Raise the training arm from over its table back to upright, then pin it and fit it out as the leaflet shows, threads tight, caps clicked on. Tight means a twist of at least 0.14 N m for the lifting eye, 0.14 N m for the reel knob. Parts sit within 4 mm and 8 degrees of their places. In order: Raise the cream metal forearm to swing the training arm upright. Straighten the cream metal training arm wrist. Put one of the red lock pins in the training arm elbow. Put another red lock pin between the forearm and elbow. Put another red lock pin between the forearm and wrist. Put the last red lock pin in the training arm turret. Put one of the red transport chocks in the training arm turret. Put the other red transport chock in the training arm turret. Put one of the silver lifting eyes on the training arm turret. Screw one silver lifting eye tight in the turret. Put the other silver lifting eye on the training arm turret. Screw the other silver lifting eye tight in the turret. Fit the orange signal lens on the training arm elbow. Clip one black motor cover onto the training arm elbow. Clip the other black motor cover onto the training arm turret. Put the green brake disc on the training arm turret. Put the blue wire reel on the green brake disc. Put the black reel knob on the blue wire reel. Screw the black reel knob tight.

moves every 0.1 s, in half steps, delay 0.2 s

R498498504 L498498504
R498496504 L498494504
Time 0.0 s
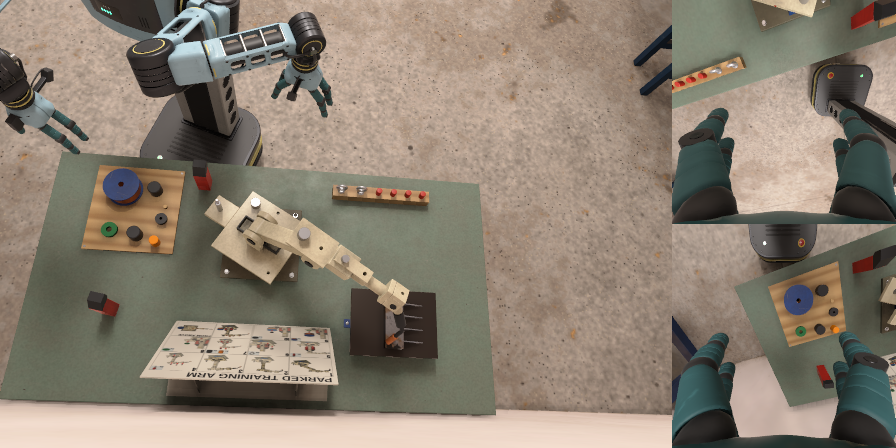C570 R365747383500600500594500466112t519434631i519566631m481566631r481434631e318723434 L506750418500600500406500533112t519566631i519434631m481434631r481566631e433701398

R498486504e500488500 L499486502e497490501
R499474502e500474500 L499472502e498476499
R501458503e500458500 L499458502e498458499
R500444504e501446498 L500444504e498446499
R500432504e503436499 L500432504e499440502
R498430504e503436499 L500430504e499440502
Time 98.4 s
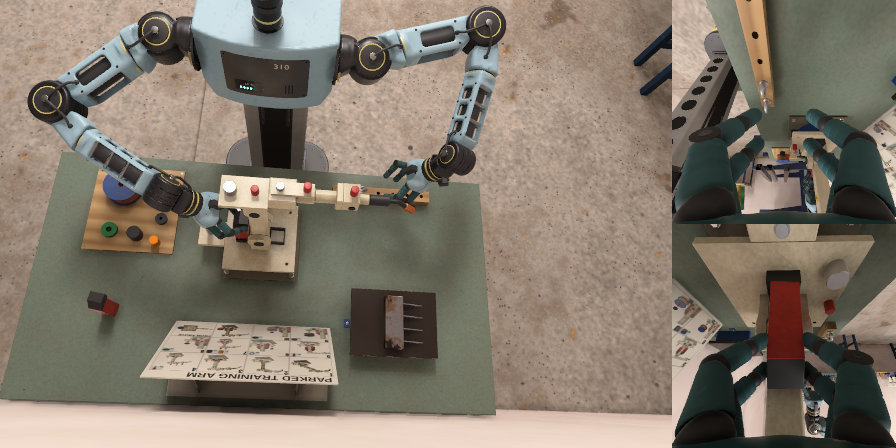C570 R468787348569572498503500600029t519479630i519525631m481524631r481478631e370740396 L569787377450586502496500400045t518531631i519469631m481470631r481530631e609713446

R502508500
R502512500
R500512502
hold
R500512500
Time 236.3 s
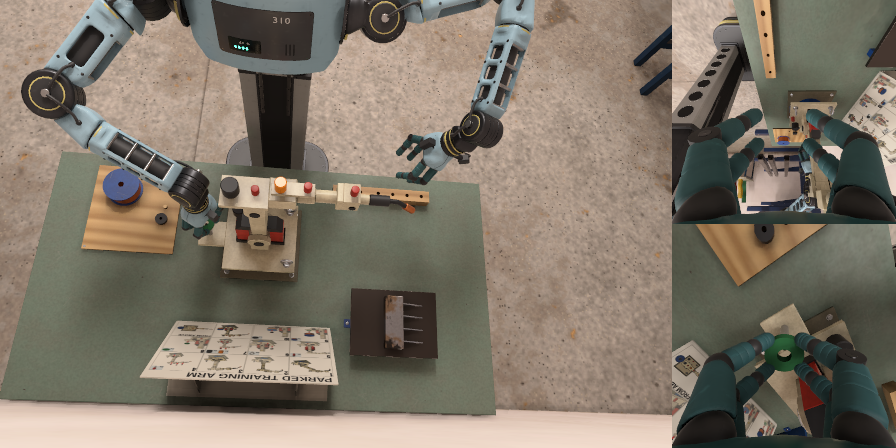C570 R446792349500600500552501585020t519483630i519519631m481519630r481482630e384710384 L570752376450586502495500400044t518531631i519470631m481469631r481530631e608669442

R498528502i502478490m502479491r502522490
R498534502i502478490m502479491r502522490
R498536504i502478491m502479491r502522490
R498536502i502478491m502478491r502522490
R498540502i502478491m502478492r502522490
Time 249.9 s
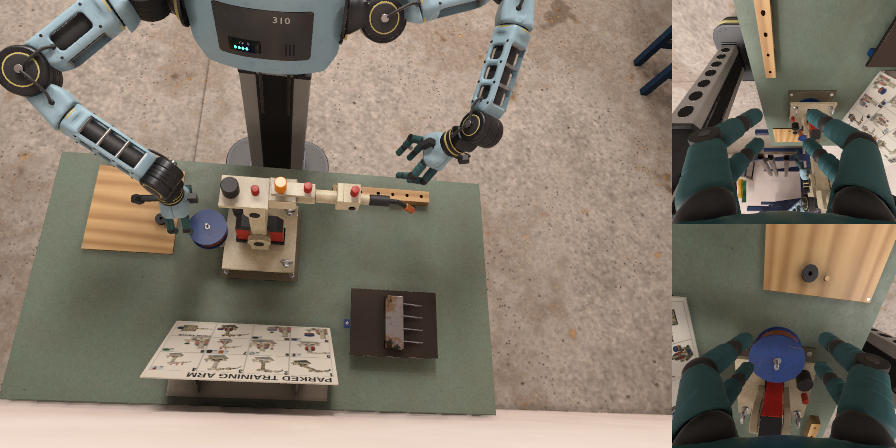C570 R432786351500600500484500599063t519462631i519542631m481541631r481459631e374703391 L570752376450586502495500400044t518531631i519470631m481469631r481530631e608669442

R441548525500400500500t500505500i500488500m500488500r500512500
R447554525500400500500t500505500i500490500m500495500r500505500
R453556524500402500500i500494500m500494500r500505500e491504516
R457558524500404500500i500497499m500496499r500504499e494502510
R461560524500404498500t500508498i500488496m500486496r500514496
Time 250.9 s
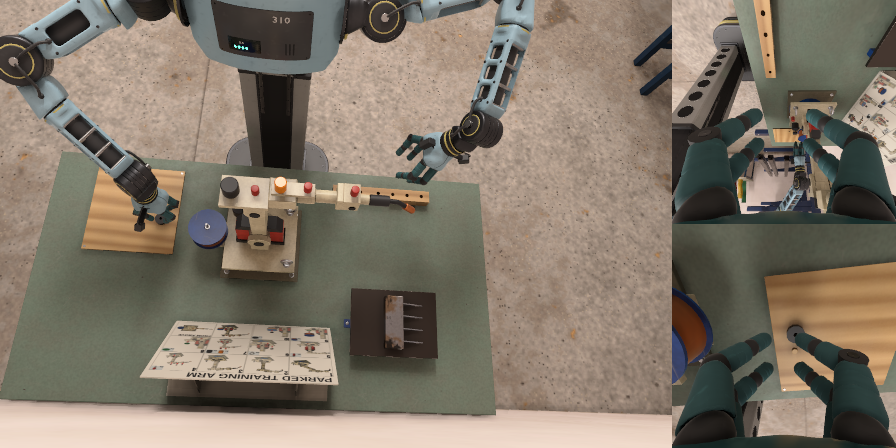C570 R412808360500600501400500506025t519479631i519520630m481520630r481479630e368704399 L570752376450586502495500400044t518531631i519470631m481469631r481530631e608669442

R481546515500432500500
R486534511500450500500
R492520506500468500500e506502492
Re504498494
hold
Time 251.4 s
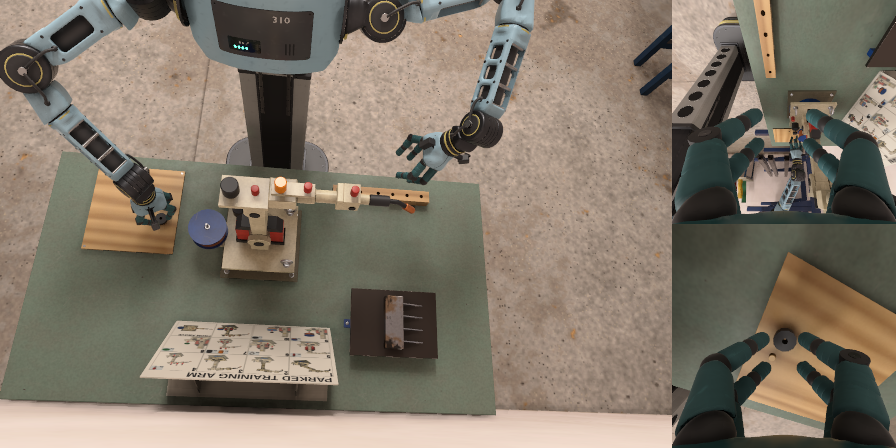C570 R408818362500600501410500457029t519477631i519523631m481522631r481477631e370707398 L570752376450586502495500400044t518531631i519470631m481469631r481530631e608669442

hold
hold
R498506502
R500512502498500500500
R500524502
R500532502
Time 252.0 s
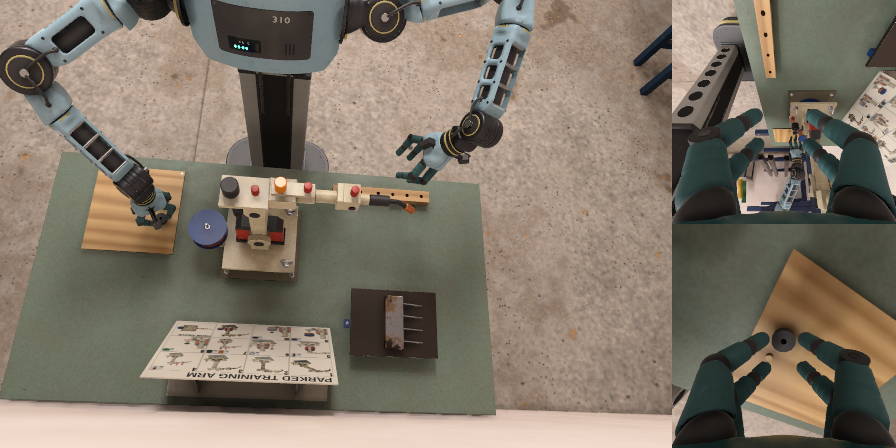C570 R408819363500600501412500453029t519477631i519523631m481522631r481477631e370707397 L570752376450586502495500400044t518531631i519470631m481469631r481530631e608669442

R500536502
R498536502t500506500i500495500m500495500r500505500
R500530502
R500522502t500506500i500495500m500494500r500505500
R500512502t500506500i500495500m500494500r500505500
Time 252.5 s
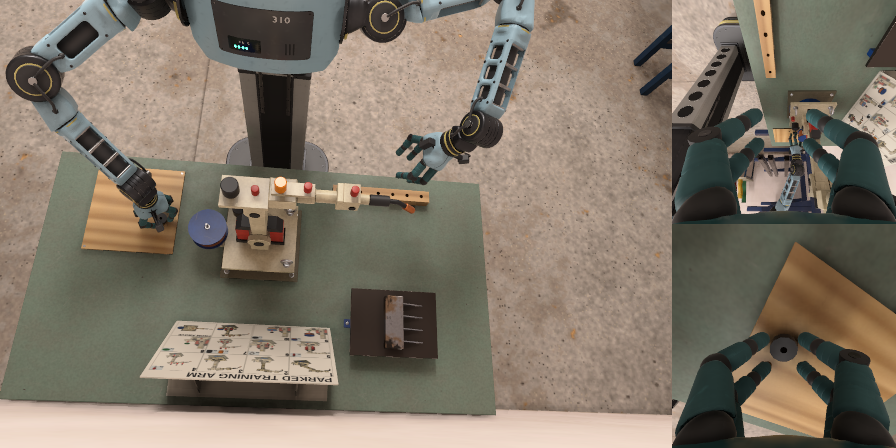C570 R408825363500600500412500453027t519479632i519522631m481522631r481478631e373711396 L570752376450586502495500400044t518531631i519470631m481469631r481530631e608669442

Rt500506500i500495500m500495500r500505500
Rt500506500i500495500m500494500r500505500
Rt500500499i500495500m500500499r500505500
Ri500499500m500500499r500505500
Rt499508497i500491496m500490496r500508497
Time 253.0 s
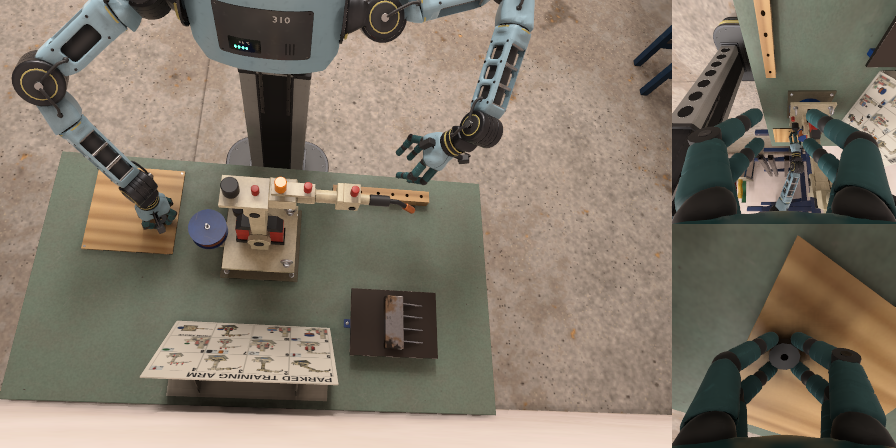C570 R408828363500600500412500453012t519487632i519515631m481515632r481485631e374712395 L570752376450586502495500400044t518531631i519470631m481469631r481530631e608669442

Rt499514495i500484493m500481493r500515493
Ri500483492r500515492
R500492502i500485493r500514493
R500482502
R502464500498494498500
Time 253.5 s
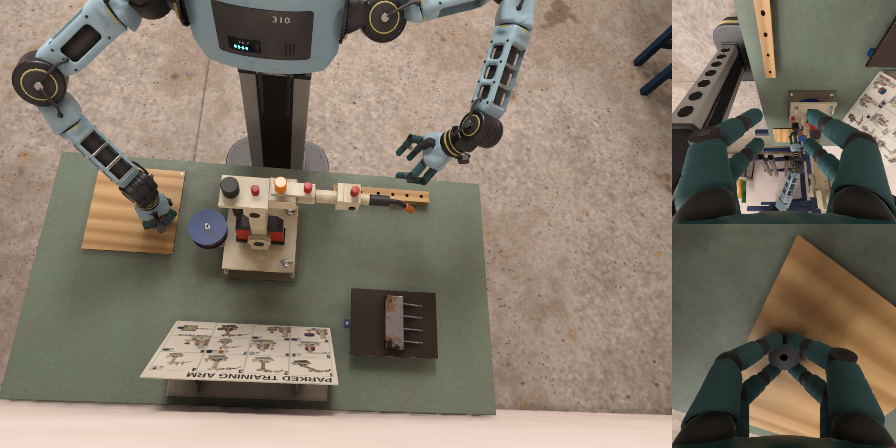C570 R408828363500600500412500453003t519491630i519510630m481511630r481490630e374713395 L570752376450586502495500400044t518531631i519470631m481469631r481530631e608669442

R506446498500484498500t499509496
R516424495500468500500
R530408491500452500500t499511496i500484493m500483492r500515493
R545398486500434500500t499512494i500482491m500481490r500518491e492450490
R559394479500422500500t499513494i500480490m500479489r500520490
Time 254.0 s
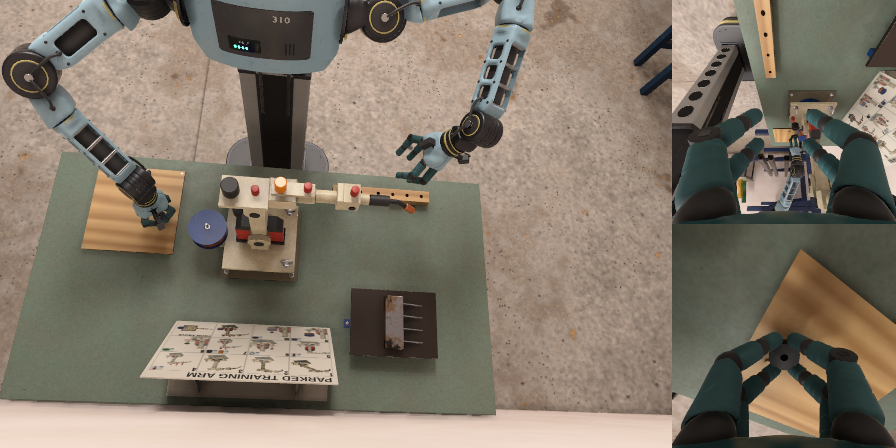C570 R409820362501600499415500447004t520491630i519511630m481511631r481489630e371708397 L570752376450586502495500400044t518531631i519470631m481469631r481530631e608669442

R569396477502416500500
R575402474502414500500
R581406472502412500500r500519490
R587410470500410500500
R593420468500408500500
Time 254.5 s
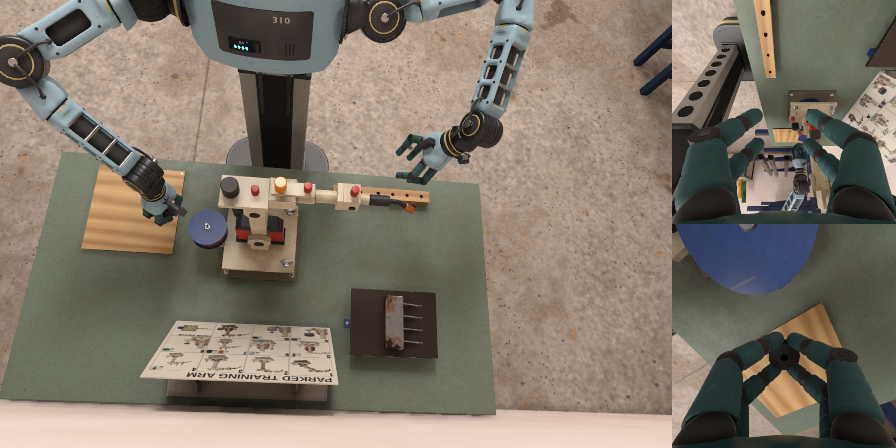C570 R420800358501600499452500412003t520492630i519511630m481511630r481489630e370699394 L570752376450586502495500400044t518531631i519470631m481469631r481530631e608669442

R595438467500410500500e557470437
R589468470500416500500
R575498474502426500500
R553522481500444500500
R534536490500460500500
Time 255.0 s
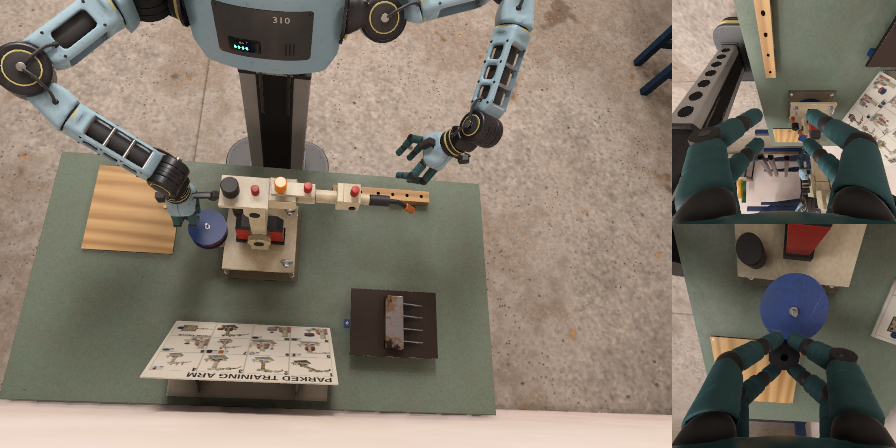C570 R439786352501600500512500401002t520492630i519511630m481511630r481489630e380693383 L570752376450586502495500400044t518531631i519470631m481469631r481530631e608669442

R516534497
R506526500500488498500
R500514500
Rt498508497i500486494m500486494r500513495
hold
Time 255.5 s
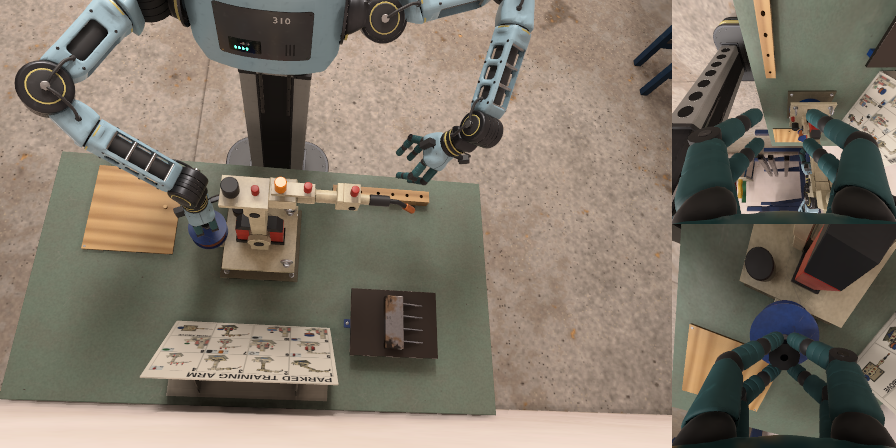C570 R446791349500600501539501408002t520492630i519511630m481511630r481489630e387696377 L570752376450586502495500400044t518531631i519470631m481469631r481530631e608669442

Rr500513494
hold
hold
R498500504
hold
R498502504
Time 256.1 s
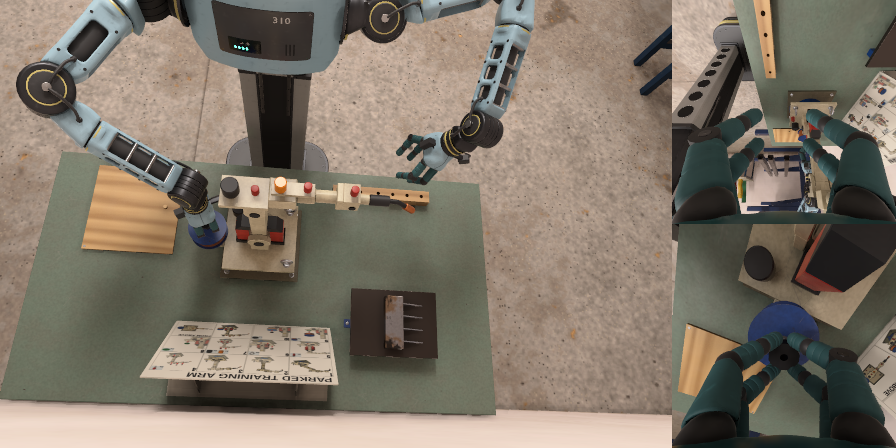C570 R446792349501600501540500408004t520491630i519511630m481511630r481489630e387696377 L570752376450586502495500400044t518531631i519470631m481469631r481530631e608669442

R500504502
R500508502
R500510502500500502500
R498510502
R498508502
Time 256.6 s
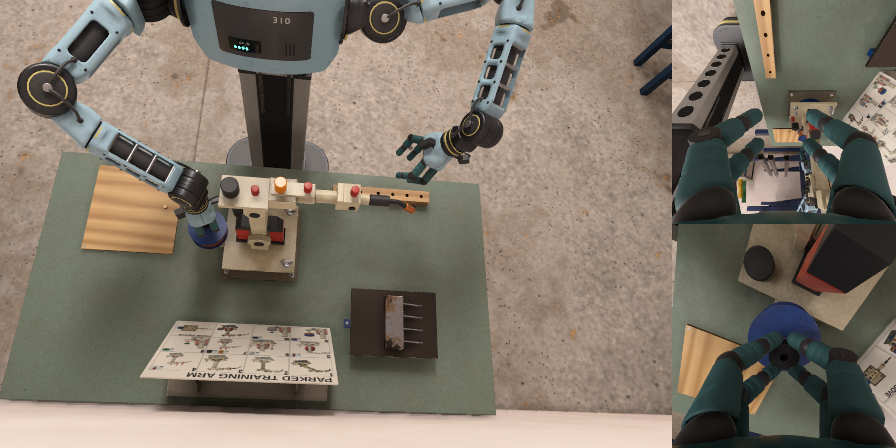C570 R446793349501600501540500408004t520491630i519511630m481511630r481489630e388697377 L570752376450586502495500400044t518531631i519470631m481469631r481530631e608669442

hold
hold
hold
R498506502
R498512502
R498518502
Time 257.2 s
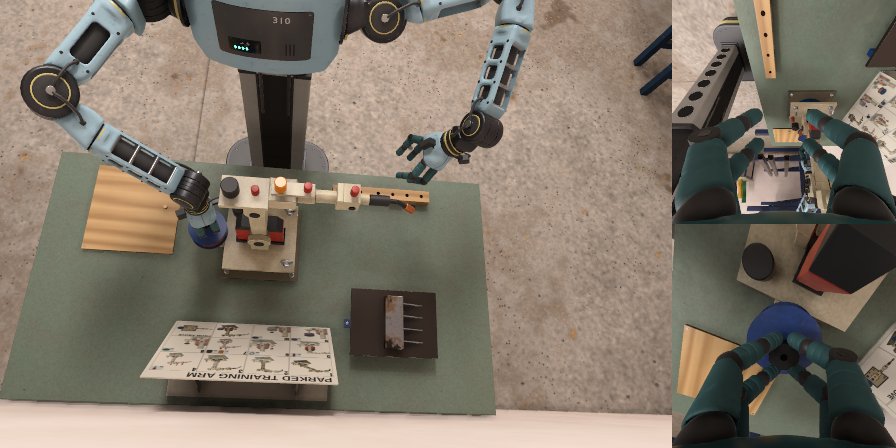C570 R446794349500600501540501408004t520491630i519511630m481511630r481489630e389698377 L570752376450586502495500400044t518531631i519470631m481469631r481530631e608669442

R498518502
R498512502
R498506502500508498500
R500502502500548498500
R500502502500596500500t499510495i500484492m500483492r500516492
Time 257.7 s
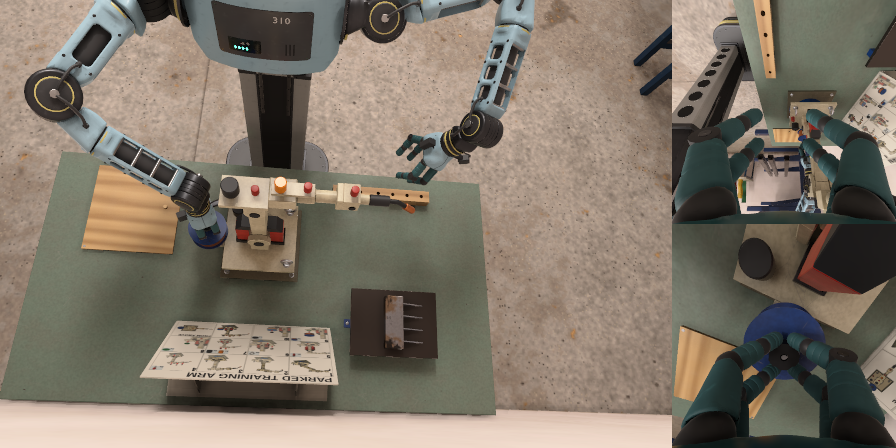C570 R446797349500600501539501408003t520491630i519511630m481511630r481489630e389699377 L570752376450586502495500400044t518531631i519470631m481469631r481530631e608669442

R500502502500632500500t499512494i500482491m500481491r500518491
R500502502500650500500t499513494i500480490m500479490r500520490e494514506
R500502502500656500500m500479489
R500502502500658500500
R500502502500660500500
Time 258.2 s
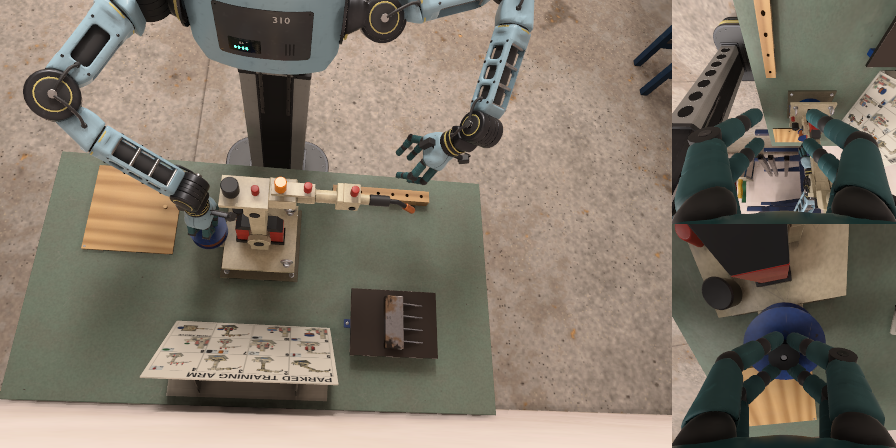C570 R446797349501600501470501405002t520492630i519511630m481511630r481489630e388701378 L570752376450586502495500400044t518531631i519470631m481469631r481530631e608669442

R500502502500660500500
R500502502500660500500
R500502502500658500500
R500502502500658500500e494518510
R498502502498658500500
